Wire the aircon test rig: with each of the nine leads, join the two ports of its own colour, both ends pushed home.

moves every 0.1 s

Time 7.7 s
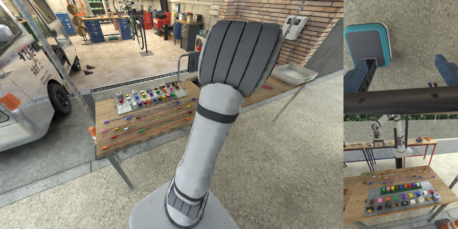C544 R565613377500600500585501553110e523520301

hold
B503500498
B512500493
B524500485
B534499475
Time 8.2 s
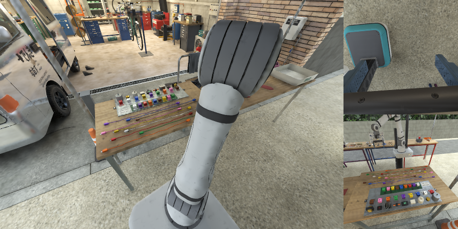C544 R565613377500600500585500553110e523520300

B542499467
R501500500 B546499463
B546498461
B542498461
B536498465
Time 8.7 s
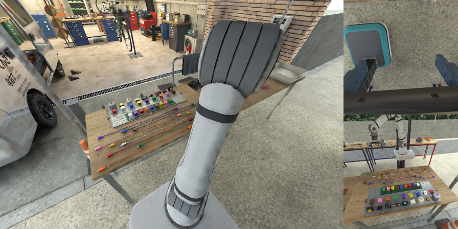C544 R565613377500600500585501553110e524520300

B525497474
B512497484
R500499498
hold
hold
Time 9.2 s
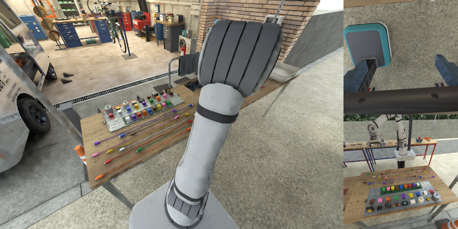C544 R565613377500600500585500553110e523520301

hold
hold
hold
hold
R493502505500497498460 B500500500
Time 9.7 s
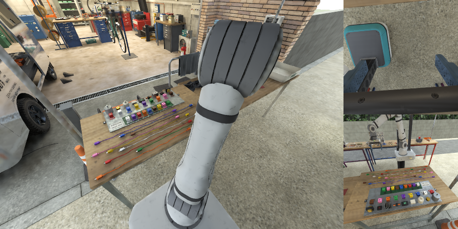C544 R565613377500600500585500553110e523520301

R485504510499493495460
R476507516498489493460
R470508520498486491460
R467509523498484490460
R464509525498484489460
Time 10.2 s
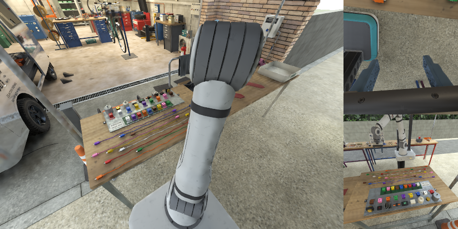C544 R551617387515599498570491571066e519520305

R464510526498484489460
R464510526498483489462
R464510525497483489500
R463510525497483489500
R463510526498483489500
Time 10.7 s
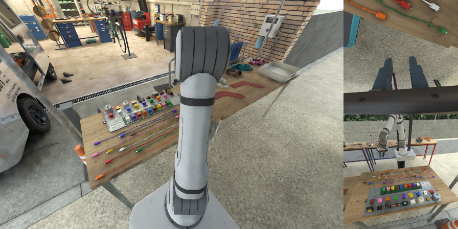C544 R532622400535594500544483588024e512523316

R463509526498483489500
R463509526498483489500
R463510527498483489500
R464511527498483489500
R465513527497483489500
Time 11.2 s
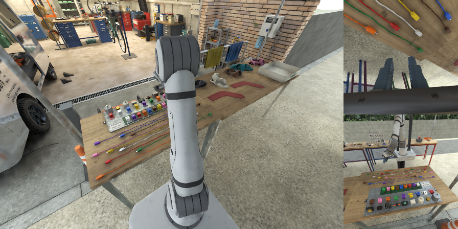C544 R514627414552585509512482598024e502529328

R466516527497483489500
R467519527498483489500
R469523526498483489500
R472527525498483489500
R477532524498483489500
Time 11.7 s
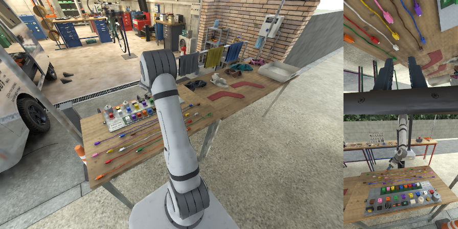C544 R498639427563574523480488597024e489540341

R481536523498483489500
R488539519498483489500
R493540517498484490500
R498537512498486491500
R500533509498488492500
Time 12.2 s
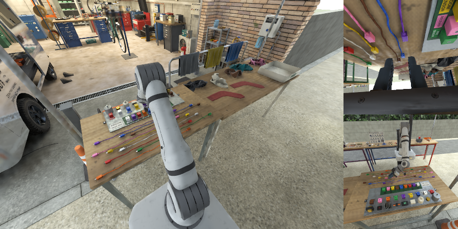C544 R494658436568564537453498588024e481554352

R502526505499492495500
R503519503500496498500
R502510502
hold
R500500500
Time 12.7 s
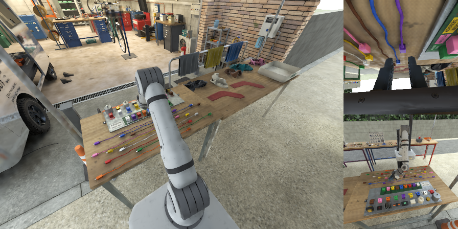C544 R494665438568561541448500586024e479559356

hold
hold
hold
R506503505
R513506510
R519510514
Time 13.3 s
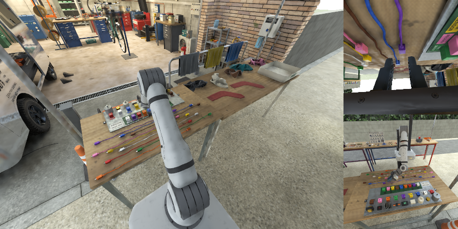C544 R498667440568561541448500586024e481561358

R521512515
R519512513
R515512511
R509510507
R506508504
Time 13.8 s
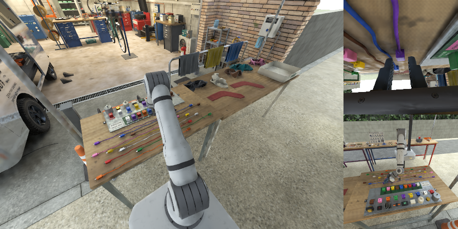C544 R505673446568561541449500586024e485566363

R503504502
hold
hold
R500500499500500500477
hold
R500499500
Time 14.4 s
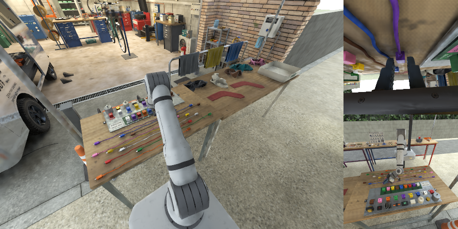C544 R506674446568561541448500586016e485567363

hold
hold
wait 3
R499491499
R498481499500501501500
R495472498499503507500
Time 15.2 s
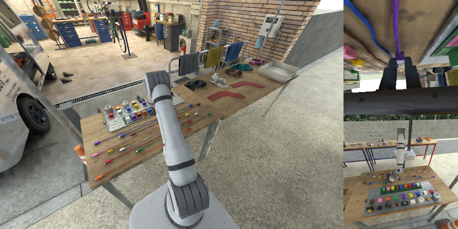C544 R506670446568562540449500586013e486564362

R491469496498506514500
R486469494498508518500
R481471493499508518500
R477474492499508518500
R475476491498509518500
